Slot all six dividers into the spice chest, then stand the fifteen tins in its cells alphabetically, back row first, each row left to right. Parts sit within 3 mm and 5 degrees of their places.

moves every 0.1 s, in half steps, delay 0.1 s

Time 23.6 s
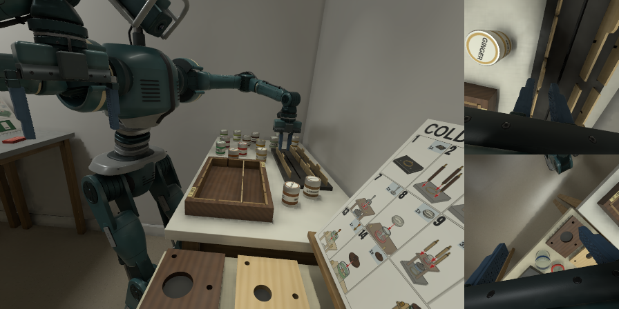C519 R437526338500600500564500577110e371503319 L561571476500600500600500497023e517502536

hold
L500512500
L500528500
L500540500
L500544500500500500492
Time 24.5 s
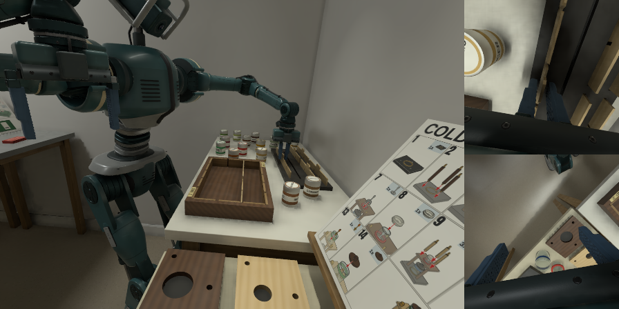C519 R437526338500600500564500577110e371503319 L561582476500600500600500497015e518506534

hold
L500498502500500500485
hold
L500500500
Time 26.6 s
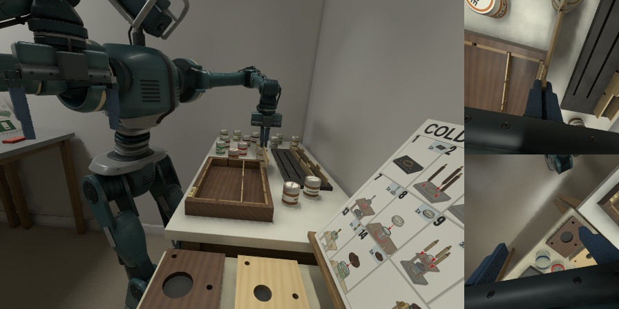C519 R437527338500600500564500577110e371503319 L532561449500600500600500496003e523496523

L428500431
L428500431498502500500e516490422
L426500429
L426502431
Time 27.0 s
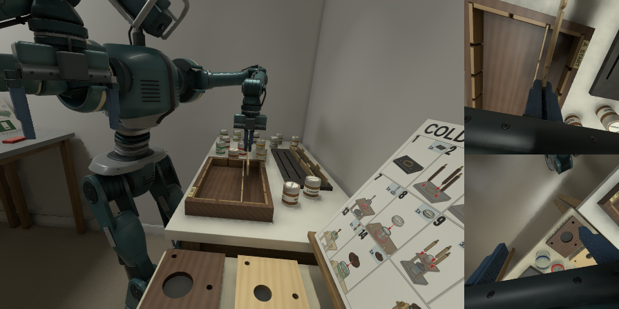C519 R437527338500600500564500577110e371503319 L515561433500600500600500495003e528495507

L428510433
L437520439500502500500
L459528460
L481530481
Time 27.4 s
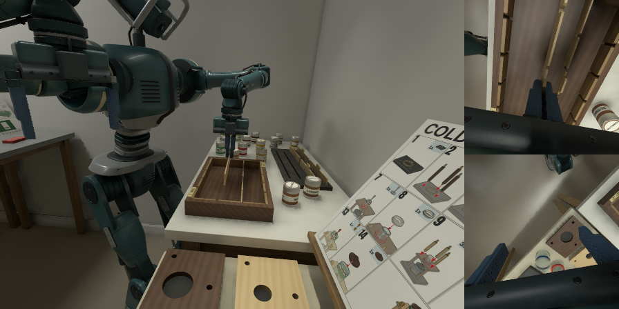C519 R437526338500600500564500577110e371503319 L499564419500600500600500494003e529496487

L493520493
hold
hold
hold
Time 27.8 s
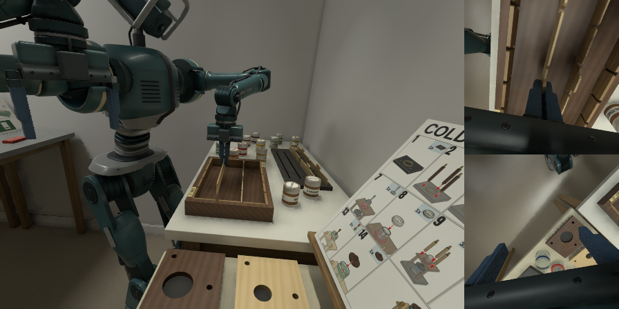C519 R437526338500600500564500577110e371503319 L497568416500600500600500494003e529498483

L500506502
L501514504
L500516502
L500516500
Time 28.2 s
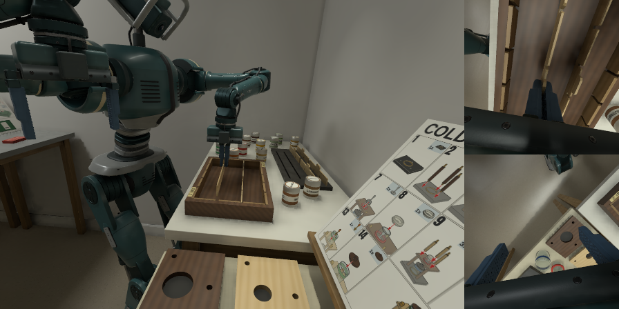C519 R437526338500600500564500577110e371503319 L497570416500600500600500494003e529499483

L500518500
L500518500e499504496
L500522500e502506500
Re498494500 L502526500e500512498
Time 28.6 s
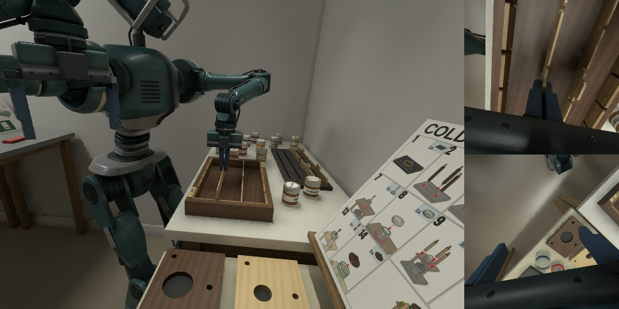C519 R437526338500600500564500577110e371502319 L497574416500600500600500493003e529502482

L500530500e499516494
L500528500e502514498
L500520500
L500516500
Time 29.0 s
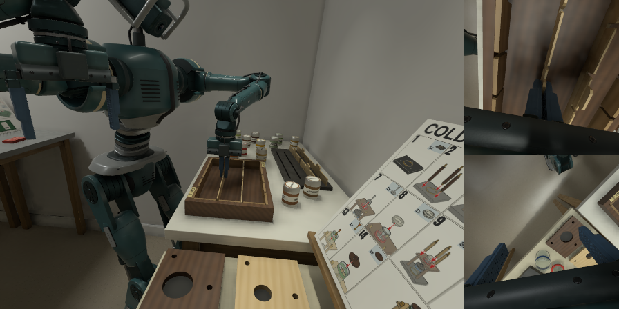C519 R437526338500600500564500577110e371503319 L497580416500600500600500494003e529504482

L500508500
L500504500
hold
hold
L500500500
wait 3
L500500500500500500517
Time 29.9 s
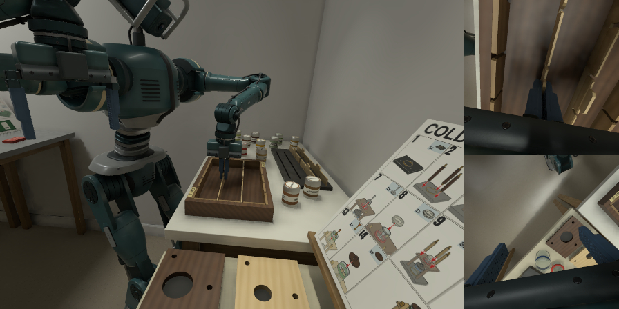C519 R437527338500600500564500577110e371503319 L497581416500600500600500493003e529505482

hold
hold
hold
L500494500
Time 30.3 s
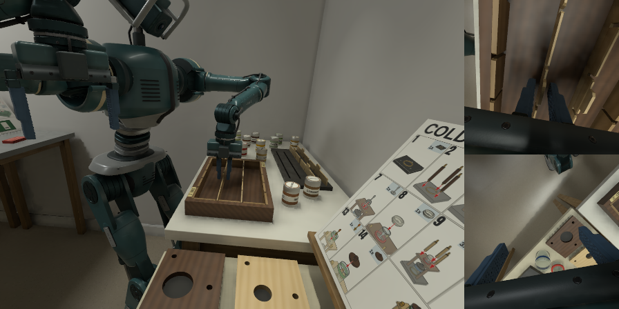C519 R437526338500600500564500577110e371503319 L497581416500600500600500493020e529505482

L500478500
L504456501500500500503
L515432506
L534426513
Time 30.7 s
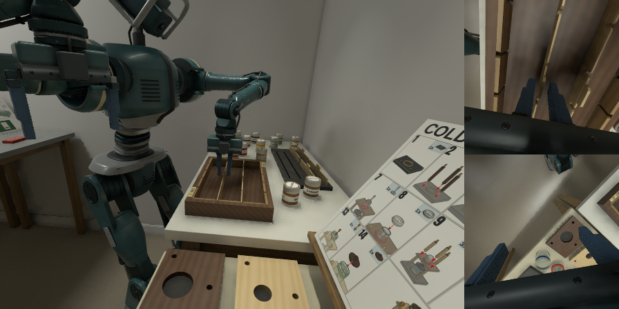C519 R437526338500600500564500577110e371503319 L497576416500600500600500493021e529502483

L565444526
L589472534
L599490537500498500500e500496563
L601498538500498500500e497496555
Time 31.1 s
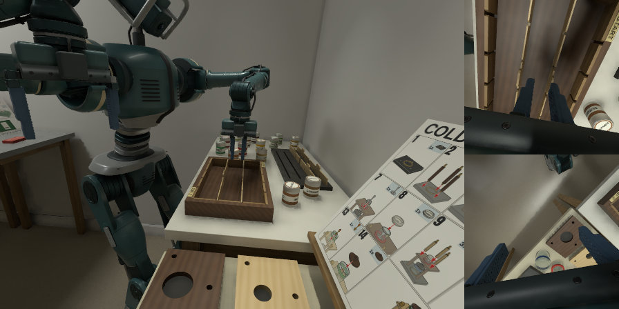C519 R437526338500600500564500577110e370502319 L513564422500600500600500494023e529497497

L602502540
L602500540
L601500538500498500500
L601500538
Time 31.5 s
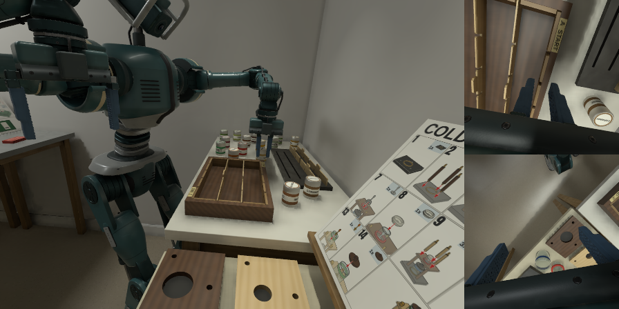C519 R437526338500600500564500577110e371503319 L533564430499600500600501494023e528497505

L601500538
L601500538500498498500e499502506
L602500540e501498496
L599504539
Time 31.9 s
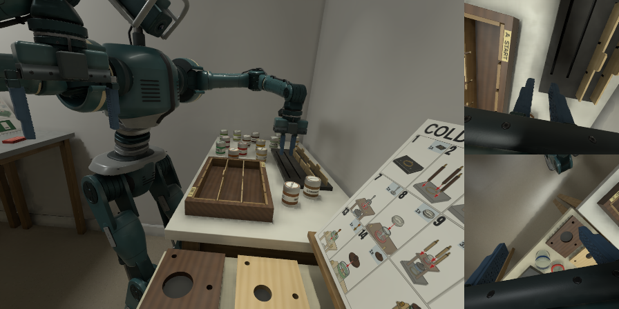C519 R437526338500600500564500577110e371503319 L556564438499600499600501496023e528499508

L595516535502498498500
L582526531
L554532520
L526530508
